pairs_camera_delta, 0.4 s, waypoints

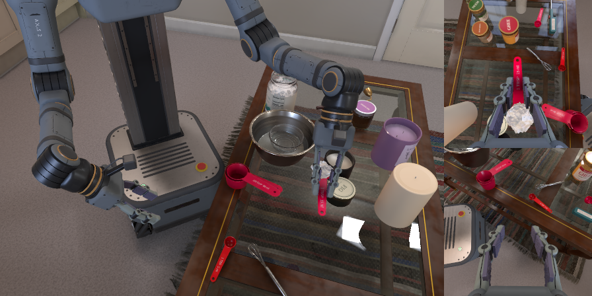R -165 133 778, 63 44 65, 22 70 -68, 54. L 225 87 750, -10 96 24, -98 -14 15, 18. Camera 1249, 0 -69 -72

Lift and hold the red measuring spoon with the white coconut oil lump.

R: position x=+101 y=-15 z=-8 rotation rx=+4.1 ry=-11.9 rz=-19.7 grip=-13 | L: position x=-123 y=-28 z=+42 rotation rx=-4.9 ry=+12.5 rz=+17.0 grip=-9
